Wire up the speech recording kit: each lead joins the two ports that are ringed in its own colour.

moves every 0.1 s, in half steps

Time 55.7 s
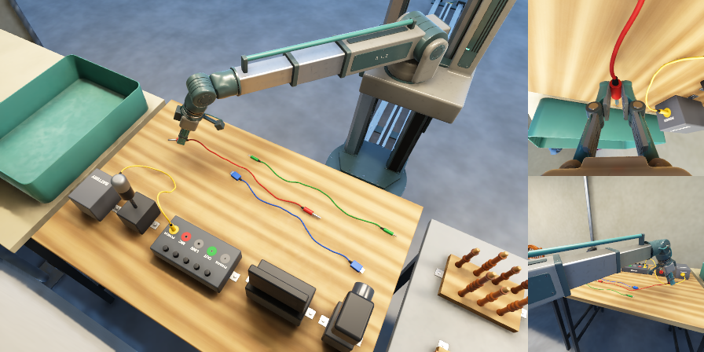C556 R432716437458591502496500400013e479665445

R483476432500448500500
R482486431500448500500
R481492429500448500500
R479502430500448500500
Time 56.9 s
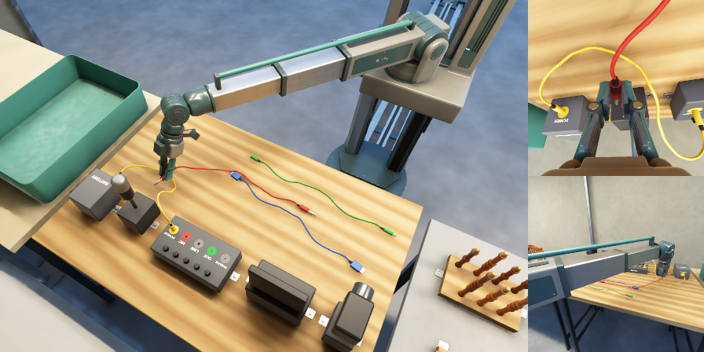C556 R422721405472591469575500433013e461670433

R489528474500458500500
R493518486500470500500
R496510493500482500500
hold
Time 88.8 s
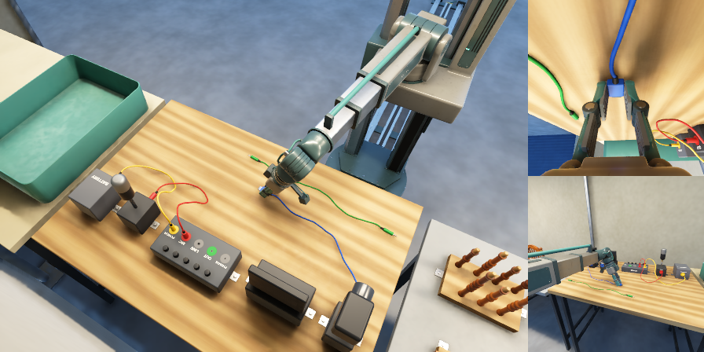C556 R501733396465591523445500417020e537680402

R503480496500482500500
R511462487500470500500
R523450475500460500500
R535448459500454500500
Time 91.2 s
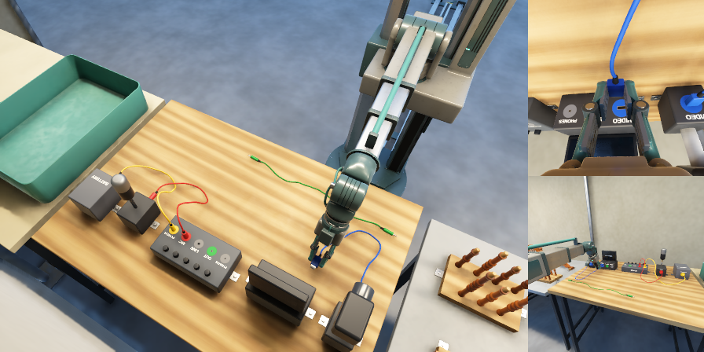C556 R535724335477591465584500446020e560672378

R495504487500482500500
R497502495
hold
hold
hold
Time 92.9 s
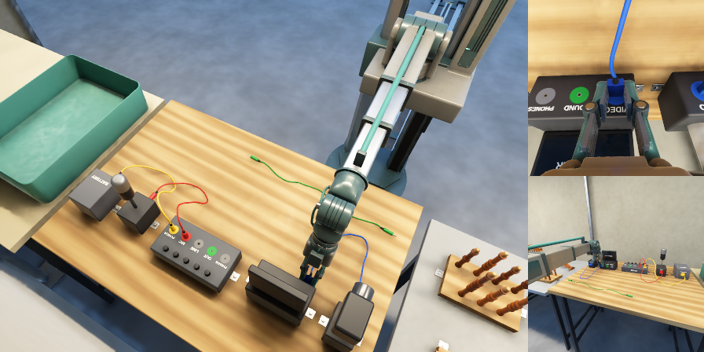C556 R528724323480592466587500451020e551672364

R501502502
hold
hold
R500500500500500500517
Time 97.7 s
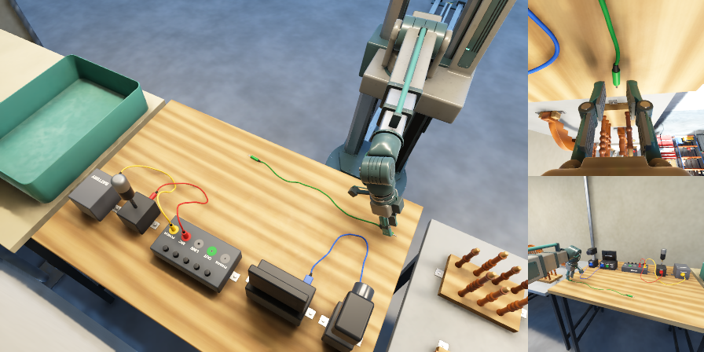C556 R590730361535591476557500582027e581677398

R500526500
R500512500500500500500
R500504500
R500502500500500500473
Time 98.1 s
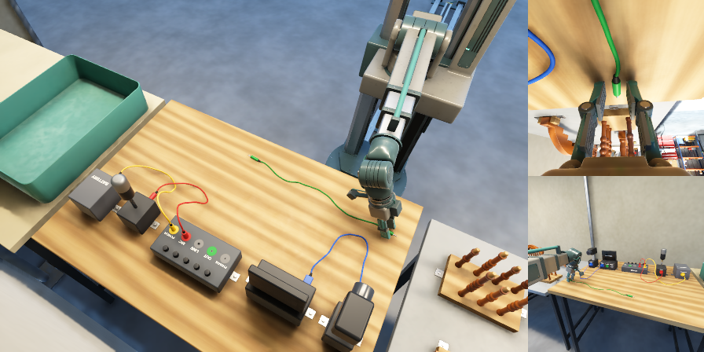C556 R590733361534591476557500582027e581680398

hold
R500500500
hold
hold
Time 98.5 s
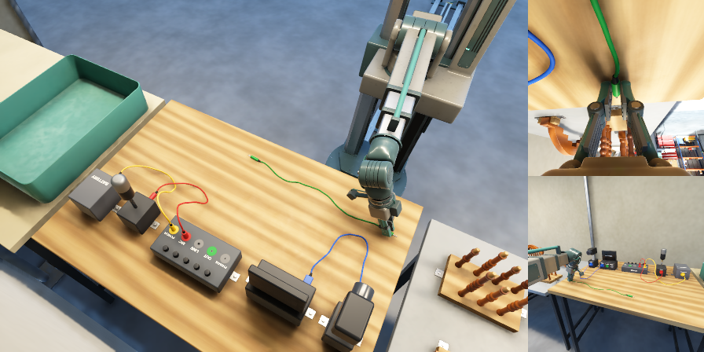C556 R590733361534591476558500582010e581680398

hold
R500498500
R497490499500508500500
R495478498500516500500
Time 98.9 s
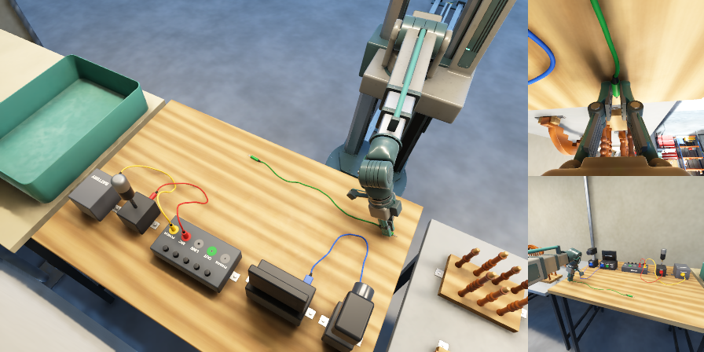C556 R590733361534591475558500581010e581680398

R478460498500530500500
R461446495500540500500
R439442491500548500500
R423450491500550500500
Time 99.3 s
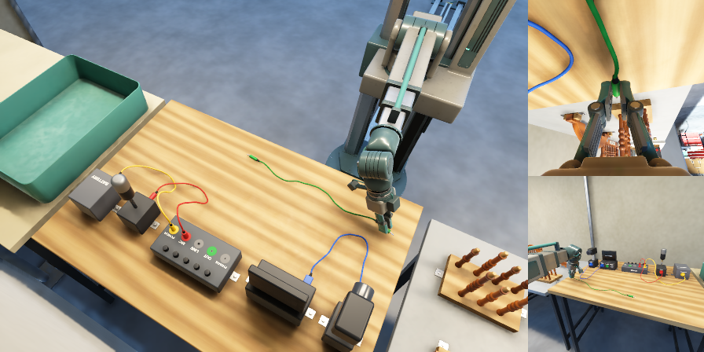C556 R585725360529591469573500568010e579673401

R412462487500550500500
R405474487500550500500
R401482484500550500500
R400488482500550500500
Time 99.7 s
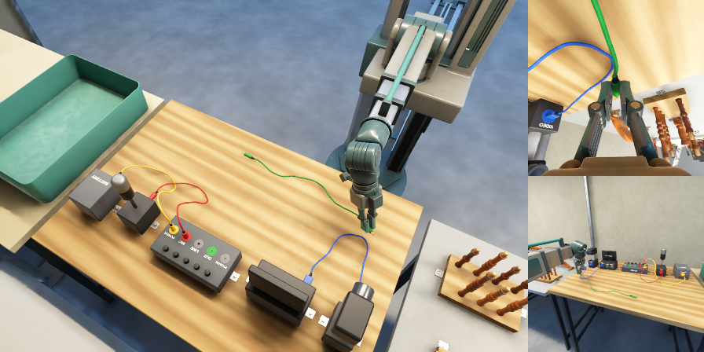C556 R570720358519591463589500545010e571669401

R399492480500550500500
R400496478498550501500
R401500475498550501500
R401504475501550502500
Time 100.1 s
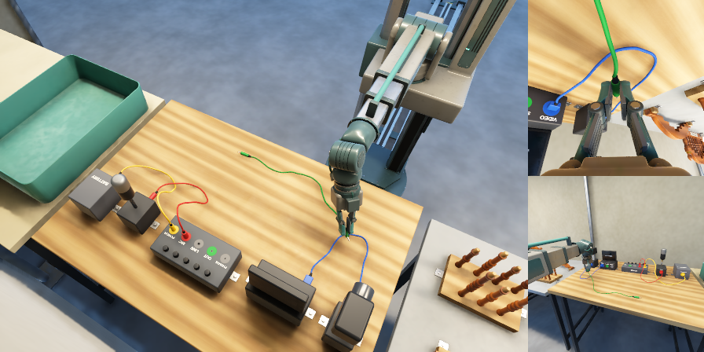C556 R554719355508591458598500518010e562668400

R404506471501550502500
R405510469501552502500
R406512463500552500500
R409516460500550500500
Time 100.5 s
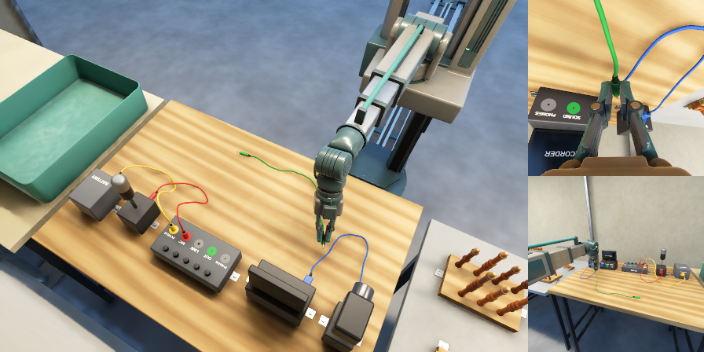C556 R538720350496591458599500489010e554669394

R415518454500550500500
R425518451498550501500
R443516455498546501500
R461512464499540503500
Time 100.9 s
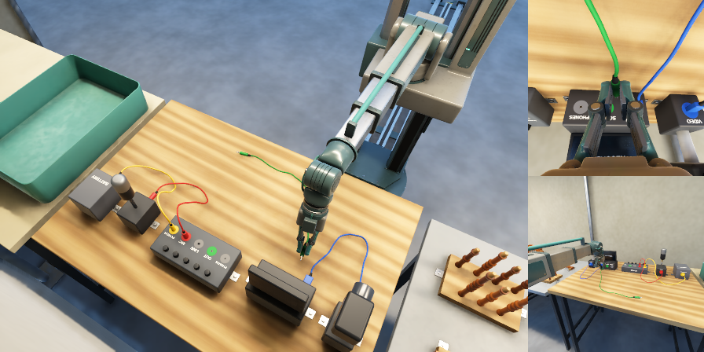C556 R525723342484591461593499462010e548672385

R477508478501528502500
R489504488500518500500
R495502494500508500500
hold
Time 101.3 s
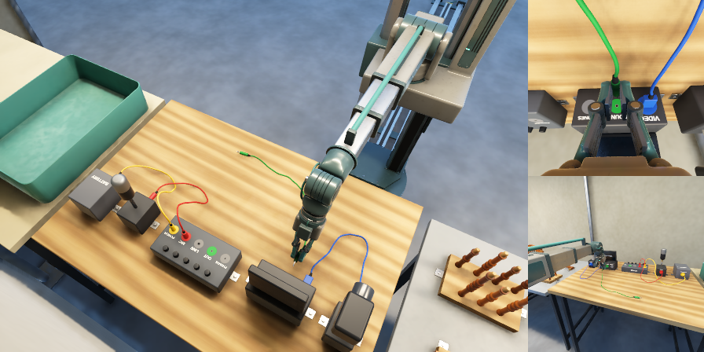C556 R522724339479591463587500450010e548673381

hold
hold
R492500484
R483500468
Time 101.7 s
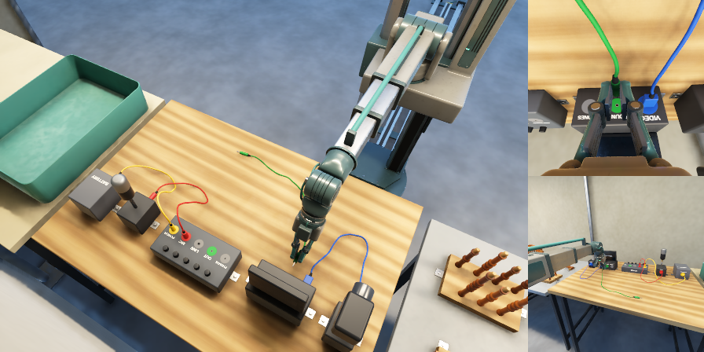C556 R522724339479591463587500450010e547673381

R478500457
R477500460
R480500465
R481500467500502500500
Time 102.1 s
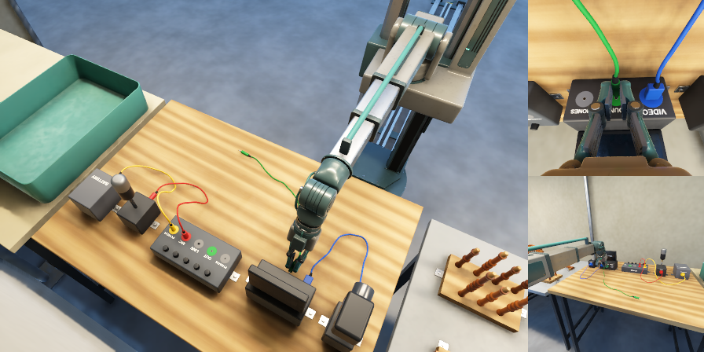C556 R518724332479591463587500450010e544673374

R480500465
R481500463
R484500470
hold
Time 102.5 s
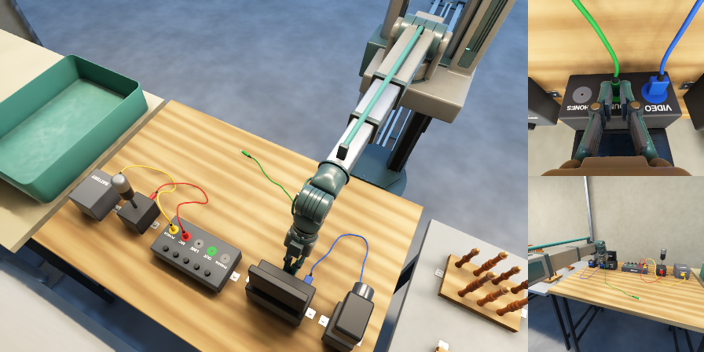C556 R516724329480592466586500449010e541673369

R495500491
R501500502
R502500504
hold
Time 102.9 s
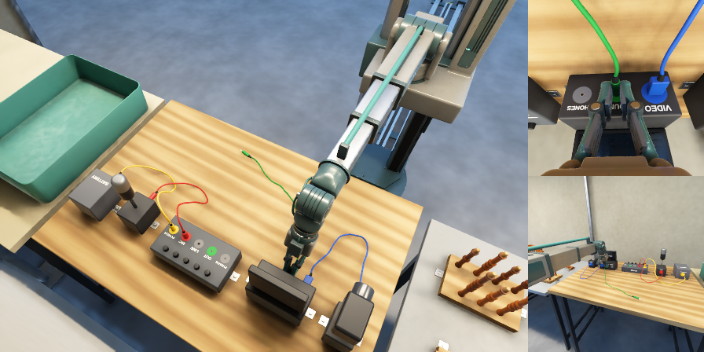C556 R516724329479591464586500449010e542673370

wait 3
R504498503
R505498504
hold
hold
R503498505502498499517
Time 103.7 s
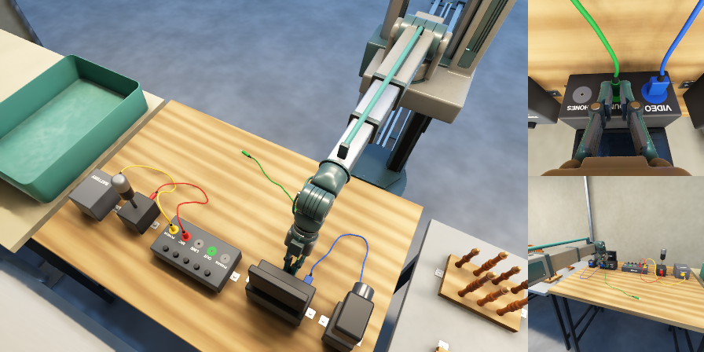C556 R516724329478590463586500449010e542673371

hold
hold
R502498504500500500500
hold
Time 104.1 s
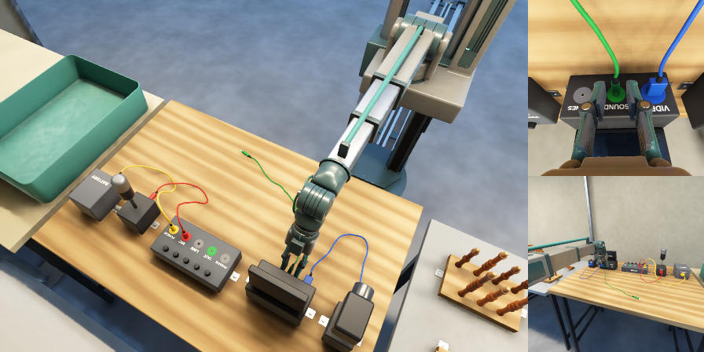C556 R517724330479591464587500450027e542673371

hold
R501496502
R504486507
R503468523500504500500
R502452546500512500500
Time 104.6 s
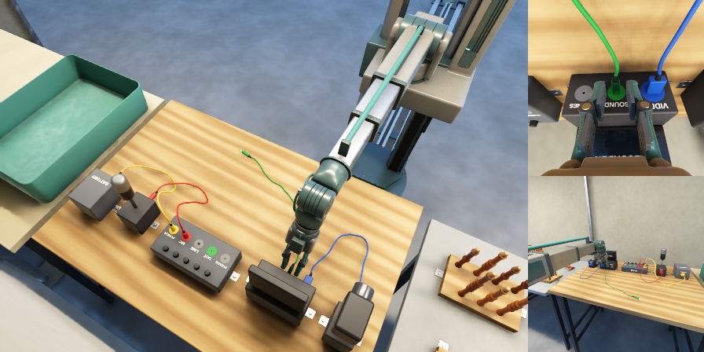C556 R517723330479591464587500450027e543671372

R494442571500524500500
R487444588500536500500
R481452598500544500500
R476460605500548500500
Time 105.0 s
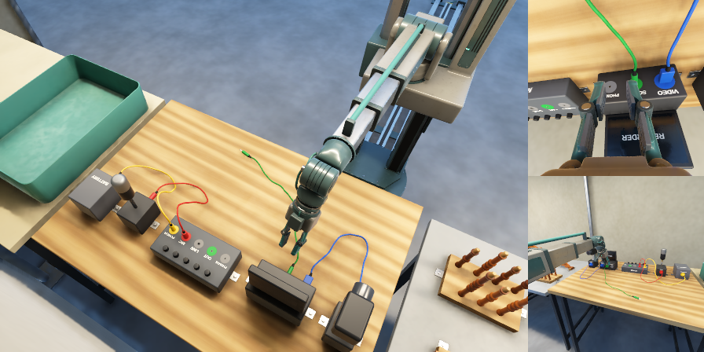C556 R515713344473591468577500436027e545663383

R471470608500550500500
R467476610500550500500
R467480610500550500500
R465484611500552500500
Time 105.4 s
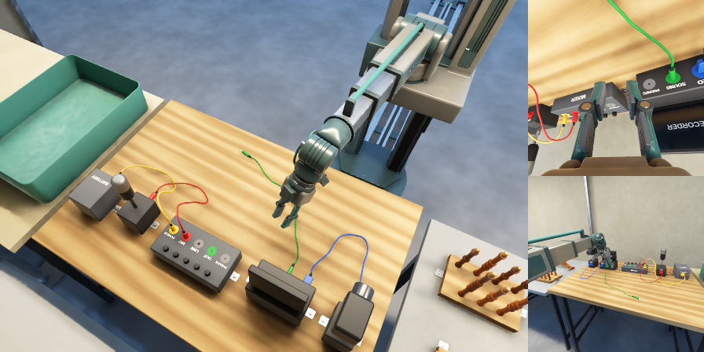C556 R510709361465591476556500417027e545659395

R464490612500552500500
R463494610500552500500
R461496611503550501500
R463498610503550501500
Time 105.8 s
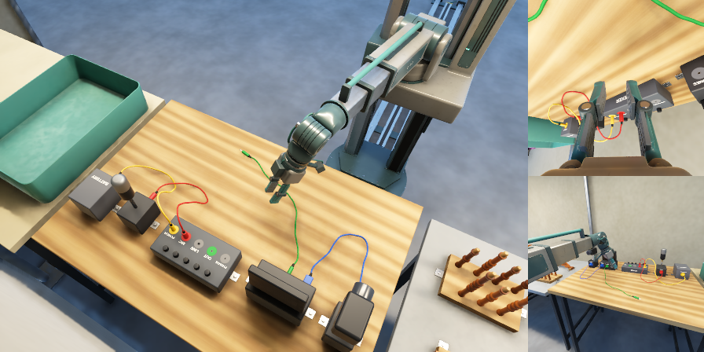C556 R505707377460591486533499406027e543658406

R461500611503550501500
R463504610500550500500
R461506611500550500500
R460510609500550500500
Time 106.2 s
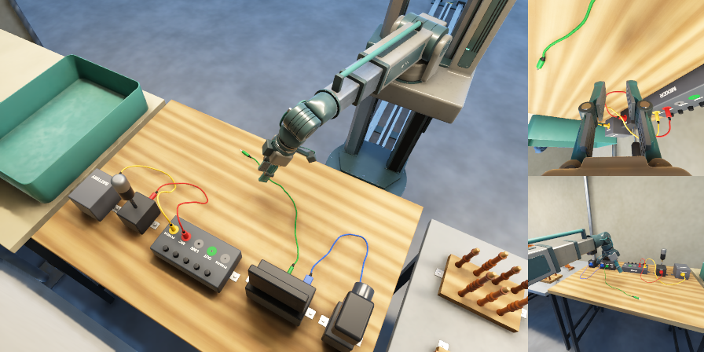C556 R498708398458591499502500400027e539659416

R460514609500552500500
R460518609500552500500
R462522608501550502500
R461528606503550501500
